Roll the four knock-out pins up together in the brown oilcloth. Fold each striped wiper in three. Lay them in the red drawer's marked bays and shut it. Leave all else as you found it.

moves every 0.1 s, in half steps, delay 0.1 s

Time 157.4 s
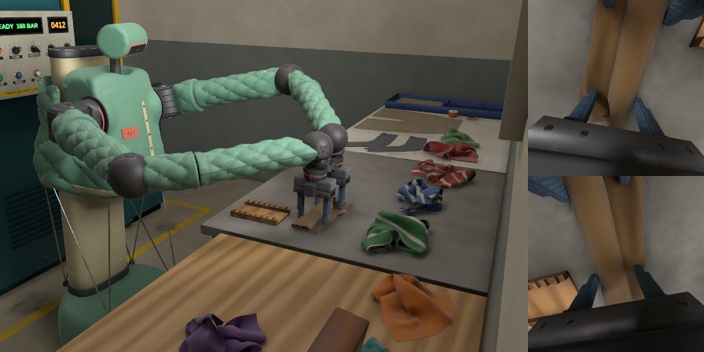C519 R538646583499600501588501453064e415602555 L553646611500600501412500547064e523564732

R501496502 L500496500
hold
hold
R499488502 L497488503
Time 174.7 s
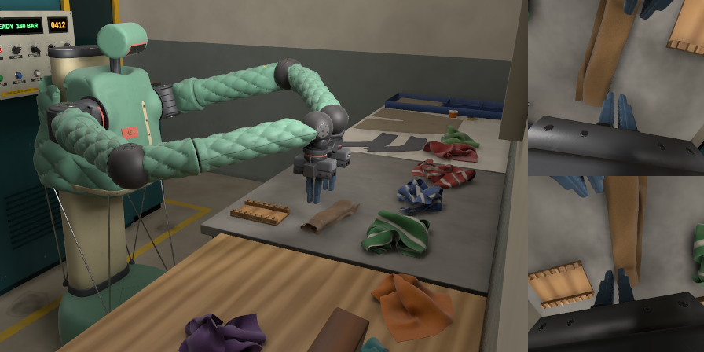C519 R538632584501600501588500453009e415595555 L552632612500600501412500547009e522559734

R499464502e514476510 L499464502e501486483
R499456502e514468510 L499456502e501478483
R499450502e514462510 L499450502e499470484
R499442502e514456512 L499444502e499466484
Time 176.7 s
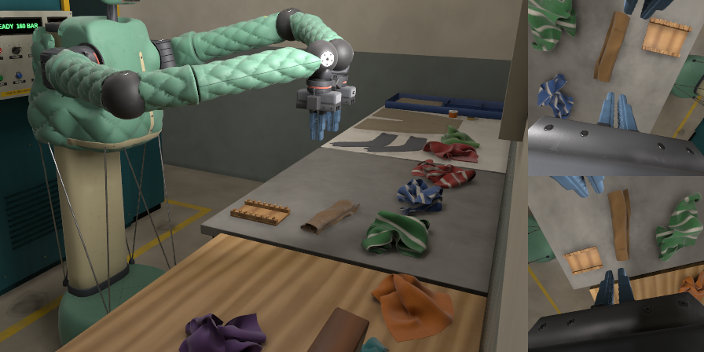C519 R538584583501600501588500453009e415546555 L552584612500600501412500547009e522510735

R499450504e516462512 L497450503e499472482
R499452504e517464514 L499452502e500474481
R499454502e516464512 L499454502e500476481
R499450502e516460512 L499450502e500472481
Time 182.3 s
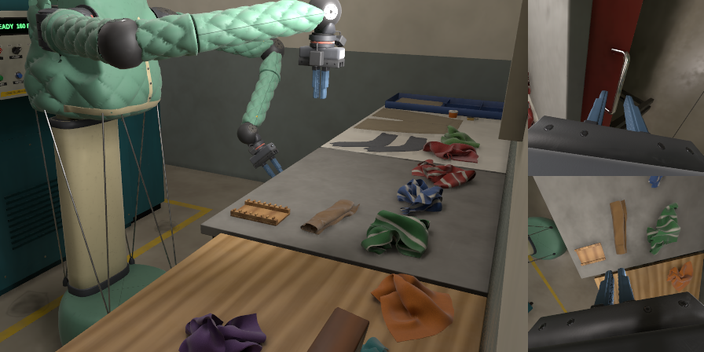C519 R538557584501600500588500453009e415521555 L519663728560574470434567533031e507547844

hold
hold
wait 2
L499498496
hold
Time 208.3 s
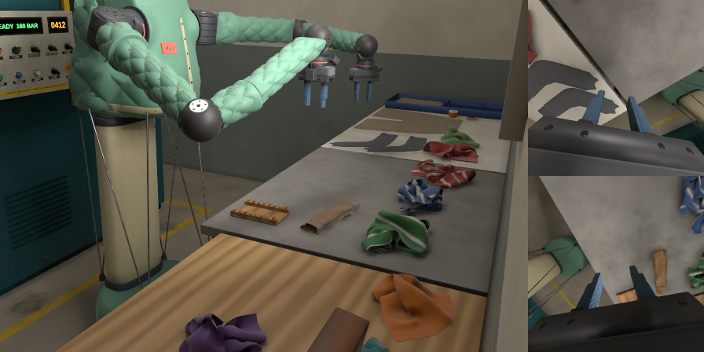C519 R546578662500600500580500440048e456573585 L604590759501600500403501475040e537526867

B535540500
B534538500
B534538500
B533537500
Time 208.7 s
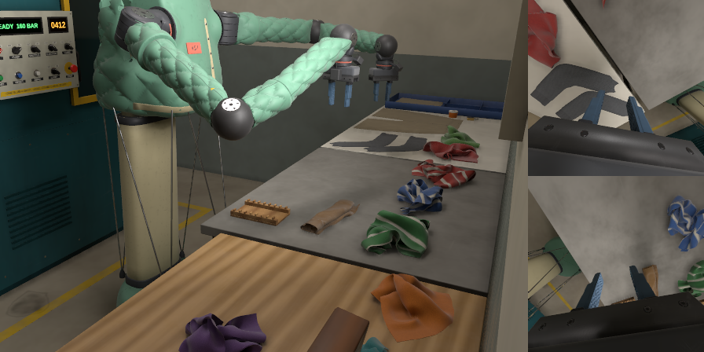C519 R567578669500600500580500440048e477573591 L624590765501600500403501475040e558526874

B531535499
B528532500
B525529500
B524527500
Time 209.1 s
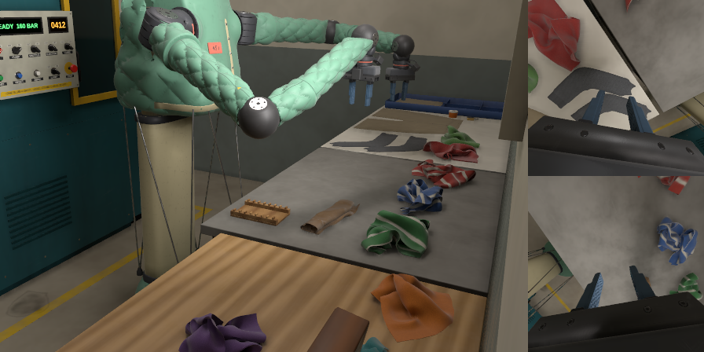C519 R584578674500600500580500440048e495573597 L642590771501600501403501475040e576526880

B520523500
B517519500
B513515500
B510511500
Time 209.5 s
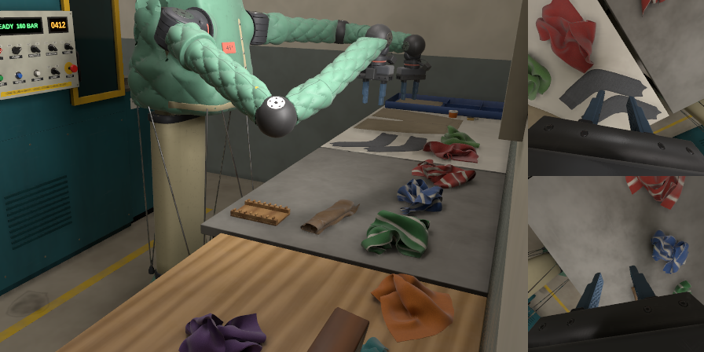C519 R596578678500600500580500440048e509573602 L654590775501600500403501475040e590526885

B506507500
hold
hold
hold
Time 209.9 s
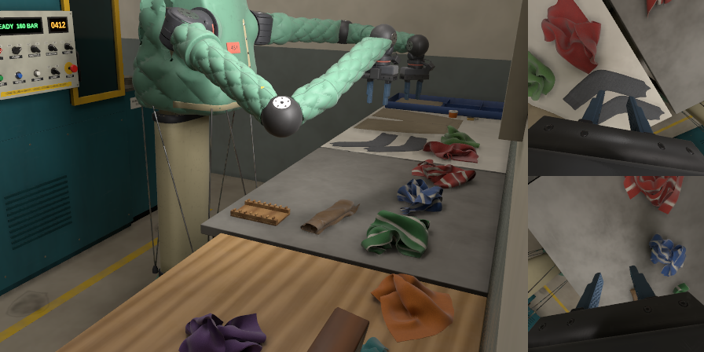C519 R598578679500600500580500440048e511573602 L656590776501600500403501475040e592526885

R498498501
hold
hold
hold
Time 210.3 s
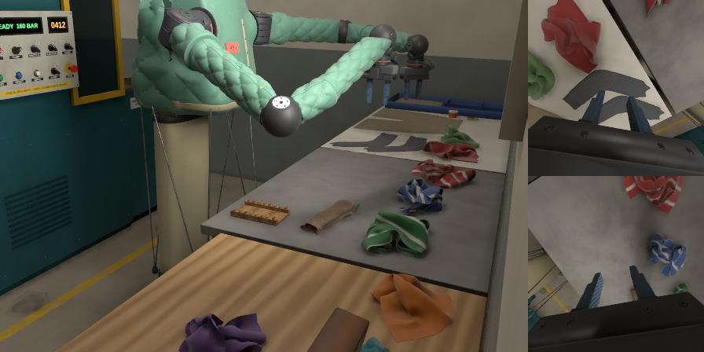C519 R598578679500600500580500440048e511573603 L656590776501600501403501475040e592526885

hold
hold
hold
R496498501
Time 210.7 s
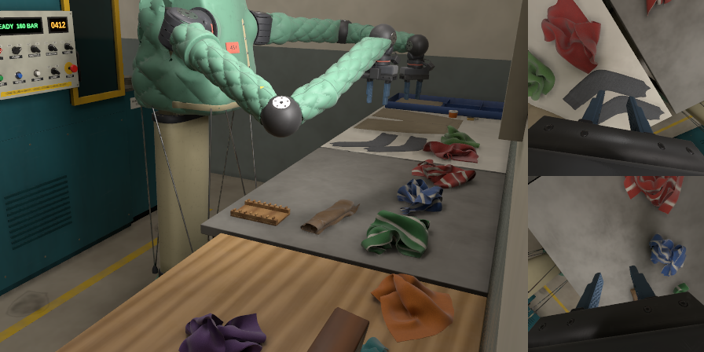C519 R598578679500600500580500440048e511573603 L656590776501600500403501475040e592526885

R497500505504496501500
R497502509506492500500e503500503
R495504512509490501500e502498499
R493504517513488502500e499498498
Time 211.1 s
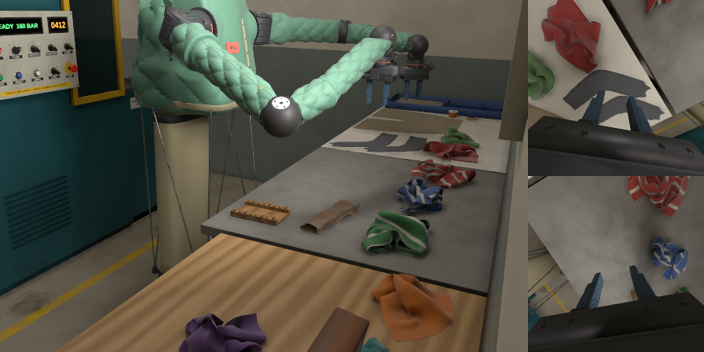C519 R598579681499600504583503444048e511573602 L656590776501600500403501475040e592526885

R492506521517484501500e498502501
R491506526519482500500e498502499
R489508531523480501500e498502499
R488506537528478502500e494502495
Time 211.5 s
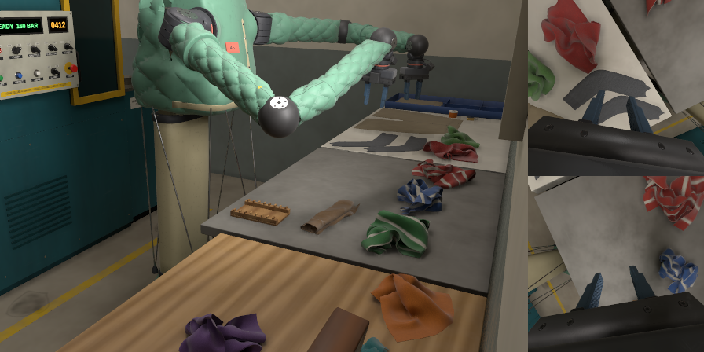C519 R597581686497598517589511455048e509573601 L656590776501600501403501475040e592527885

R487502540532476501500e493502496
R486500542535474498500e492504494
R484498545539474496500e489504493
R485494546542476495500e489504493
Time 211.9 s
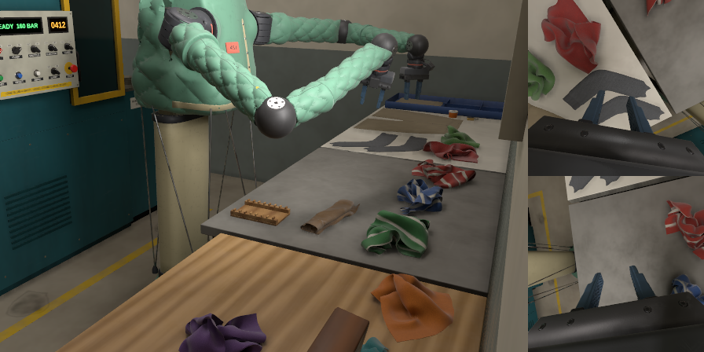C519 R595582695493592539595518476048e506574598 L656590776501600500403501475040e592527885

R486486548544478495500e490504495
R486480548548480494500e487504491
R489472547552482492500e487504491
R492466542555486489500e484504490
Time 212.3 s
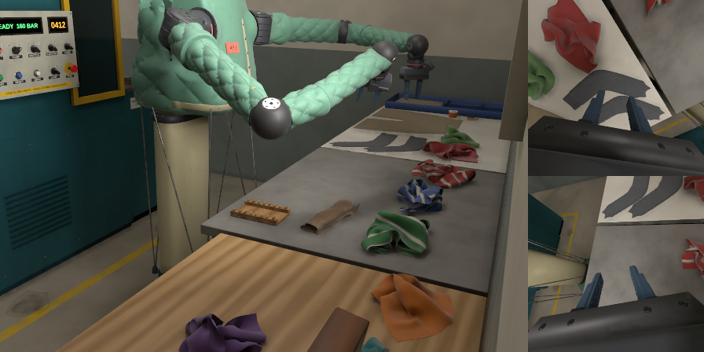C519 R593578705488575566598518496048e503573596 L656590776501600500403501475040e592526885

R499460536555490487500e485506492
R503454530557496487500e483506491
R512448526558502484500e483506491
R521444514557508482500e483506491
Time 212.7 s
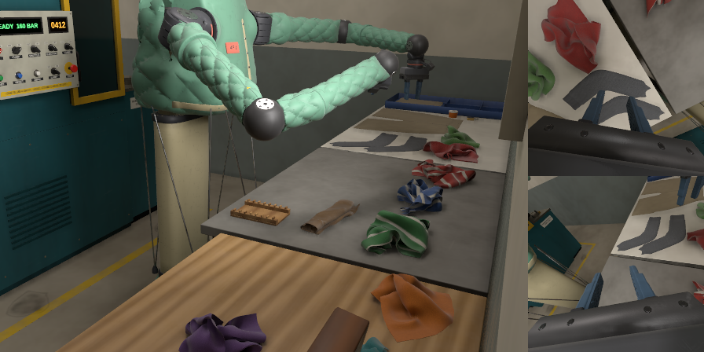C519 R594570712491545589600508506048e498574592 L656590776501600500403501475040e592526885

R533440506557516480500e483506491
R547438496554524479500e486508494
R563438487552532478500e488508495
R577442478547540477500e494510502
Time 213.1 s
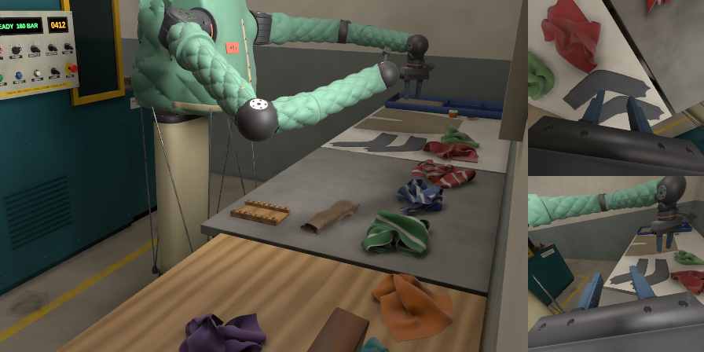C519 R604558712510509599599493491048e494573589 L656590776501600500403501475040e592527885

R587448475539546476500e502508506
R594454471530550474500e512506511
R599464467520554475500e520508517
R602476464511556480500e523510520
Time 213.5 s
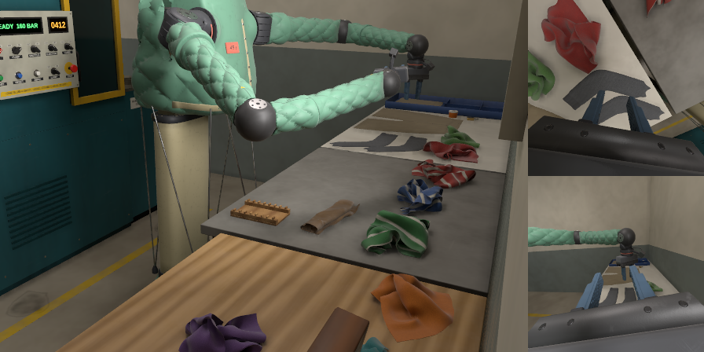C519 R621550707537486592590483461048e493573589 L656590776501600501403501475040e592526885

R601486462502558485500e528508523
R598500459495560489500e530506524
R593516455486558496500e530504524
R584532453480556502500e530504524
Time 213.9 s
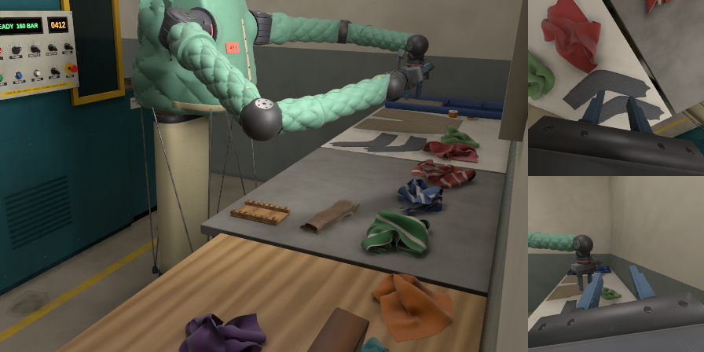C519 R644550698572482567563474427048e498574593 L656590776501600500403501475040e592526885

R575544452473552508500e530502524
R564558455467548516500e530502524
R552568459463542522500e533500525
R539578463460536527500e533498525
